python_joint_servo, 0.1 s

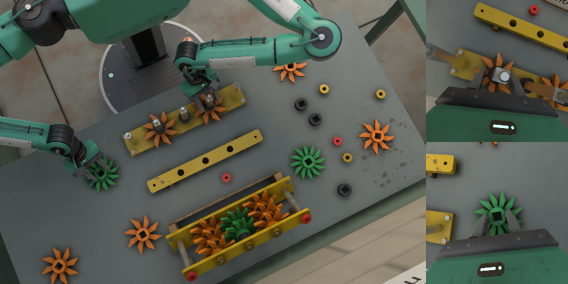R joints 92 81 -119 136 44 -51 -125, 450 -325 27, 49 14 -86, 29 -96 0, 41. L joints 92 25 -111 140 52 -95 -51, 400 92 69, 50 9 -86, 18 -98 0, 52. Torso joints 627. Base. Camera 712 -60 1367, -14 8 -99, 43 90 1
right.servo_j([1.604, 1.408, -2.077, 2.374, 0.766, -0.885, -2.186])
right.gripper.move(0.041)
left.servo_j([1.607, 0.436, -1.937, 2.446, 0.900, -1.654, -0.892])
left.gripper.move(0.052)
torso.move(0.627)
base.move(0.000, 0.000, 0.000)

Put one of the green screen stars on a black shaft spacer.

right.servo_j([1.604, 1.409, -2.077, 2.373, 0.769, -0.882, -2.188])
right.gripper.move(0.031)
left.servo_j([1.609, 0.436, -1.933, 2.447, 0.905, -1.655, -0.893])
